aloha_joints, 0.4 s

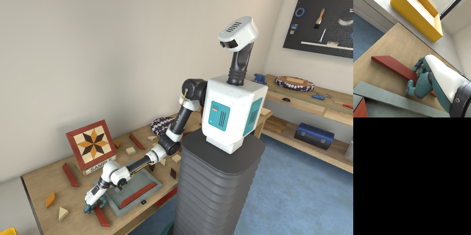R joints 10 11 73 10 -46 2, 494 -328 6, 0 0 -100, 100 -8 0, 14, tips 17 26 106, 17 67 107, 6 44 71, -10 40 63, -21 39 57. Torso joints 448. Base. Camera 678 330 884, -64 -60 -48, -71 71 7
[0.171, 0.199, 1.274, 0.177, -0.800, 0.027, 0.15, 0.017, 0.026, 0.106, 0.017, 0.067, 0.107, 0.006, 0.044, 0.071, -0.010, 0.040, 0.063, -0.021, 0.039, 0.057, 0.448, 0.000, 0.000, 0.000]

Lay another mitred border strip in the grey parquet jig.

[0.133, 0.242, 1.439, 0.228, -0.926, 0.014, 0.00, 0.017, 0.032, 0.104, 0.018, 0.061, 0.105, 0.006, 0.044, 0.066, -0.010, 0.040, 0.059, -0.021, 0.039, 0.054, 0.448, 0.000, 0.000, 0.000]
